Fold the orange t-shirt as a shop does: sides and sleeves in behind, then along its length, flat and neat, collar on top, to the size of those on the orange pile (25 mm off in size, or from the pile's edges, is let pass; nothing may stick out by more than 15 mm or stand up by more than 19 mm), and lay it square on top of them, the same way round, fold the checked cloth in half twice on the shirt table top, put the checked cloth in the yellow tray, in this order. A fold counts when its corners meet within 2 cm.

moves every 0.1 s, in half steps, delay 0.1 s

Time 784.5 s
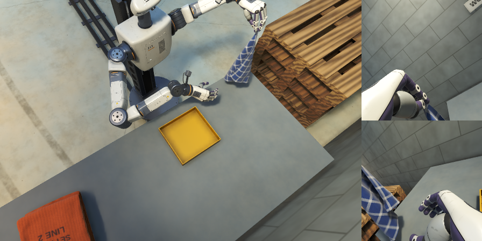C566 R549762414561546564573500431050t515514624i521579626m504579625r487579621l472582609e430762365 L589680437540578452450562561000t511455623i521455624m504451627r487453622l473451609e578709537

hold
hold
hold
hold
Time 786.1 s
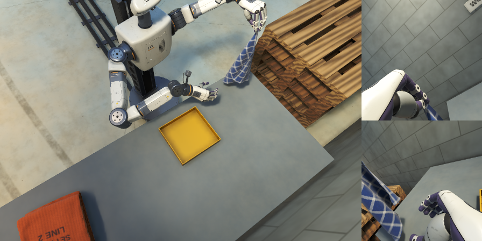C566 R549762414561546564573500431050t515514624i521579626m504579625r487579621l472582609e430762365 L589680437540578452450562561000t511455623i521455624m504451627r487453622l473451609e578709537

hold
hold
hold
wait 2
R504500502498504501500t500505500i500495500m500495500r500495500l500496500
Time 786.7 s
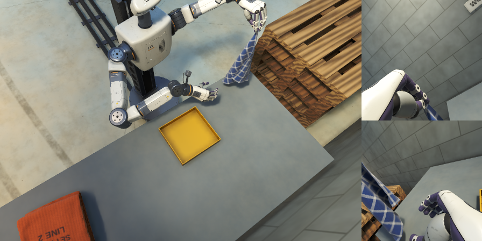C566 R549762414561546564573500431050t515514624i521579626m504579625r487579621l472582609e430762365 L589680437540578452450562561000t511455623i521455624m504451627r487453622l473451609e578709537

R509496507498508501500
R513492513500514500500t500505500i500494500m500495500l500496500
R517490518500520500500t500504500i500496500m500496500r500496500l500496500
R524488521500526500500t500504500l500496500
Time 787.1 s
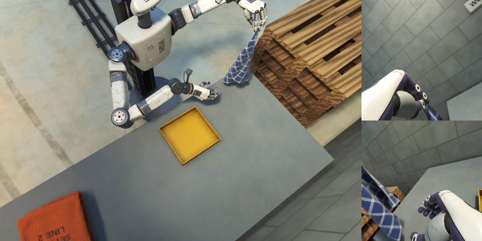C566 R551761415564547561569500428041t515518624i521574626m504574625r487575621l472578609e433763365 L588680437540578452450562561000t511455623i521455624m504451627r487453622l473451609e578709537

R529486525500528500500i500497500e567500516
R530486527500530500500i500499500
R530484527498532501500t500504499i500497499m500498499
R531486526500532500500t499500500i500501500m500499500
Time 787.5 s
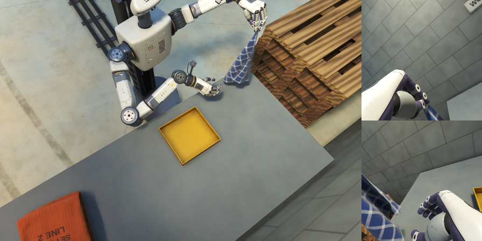C566 R557758419574547548554500416034t515522624i521571626m504572625r487572621l472574609e446763368 L589680437540578452450562561000t511455623i521455624m504451627r487453622l473451609e578709537

R534486526500532500500
R539490523500532500500m500501500
R542492524498530501500t500499500e584482548
R542498519498526501500e569482543
